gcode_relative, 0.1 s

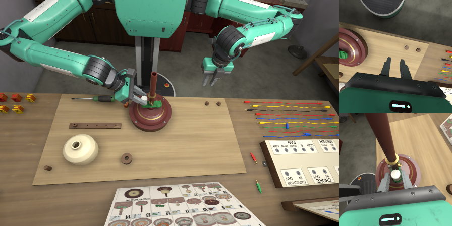R 546 -40 145, 3 71 -71, 100 -4 0, 33. L 493 246 193, 1 0 -100, 0 100 0, 26. Base. Camera 927 -46 694, -48 18 -86, 10 98 15

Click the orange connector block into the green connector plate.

G4 P0
